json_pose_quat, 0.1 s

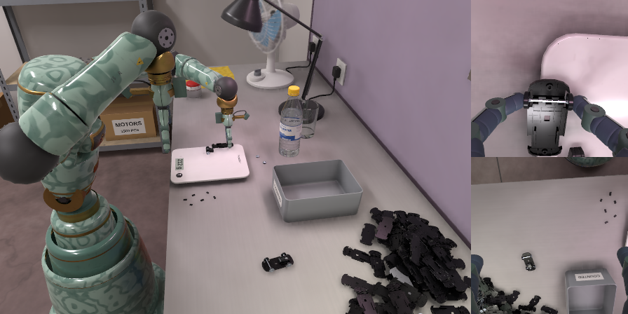R 324 -287 297, 0 0 -100, 0 100 0, 83, tips 0 -50 96, 0 49 97. L 468 90 28, 0 -15 -99, 1 -99 15, 28, tips 0 19 96, 0 -20 96. Camera 381 -849 619, 9 82 -56, 99 -12 -2
{"right": {"position": [0.324, -0.287, 0.297], "rotation": [0.001, 0.000, -1.000, 0.000], "gripper": 0.083, "thumb": [0.000, -0.050, 0.096], "index": [0.000, 0.049, 0.097]}, "left": {"position": [0.468, 0.090, 0.028], "rotation": [0.077, 0.997, 0.006, 0.002], "gripper": 0.028, "thumb": [0.000, 0.019, 0.096], "index": [0.000, -0.020, 0.096]}}

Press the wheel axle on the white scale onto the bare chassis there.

{"left": {"position": [0.468, 0.090, 0.027], "gripper": 0.037, "thumb": [0.000, 0.025, 0.096], "index": [0.000, -0.025, 0.096]}}
